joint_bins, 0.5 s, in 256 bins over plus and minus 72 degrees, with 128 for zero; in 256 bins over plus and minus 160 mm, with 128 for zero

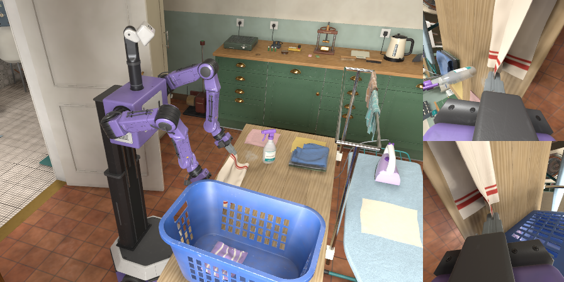R joints 114 3 26 117 -130 -59 70, 488 -115 885, 64 -3 -76, 77 1 64, 2. L joints 121 0 -1 124 -10 49 -105, 482 258 885, 64 4 -77, -77 -1 -64, 2. Torso joints 841. Base. Camera 967 -1387 2032, -30 79 -53, 94 35 -1

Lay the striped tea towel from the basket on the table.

103 123 124 120 119 90 157 0 99 120 125 120 115 175 122 0 128 128 128 128
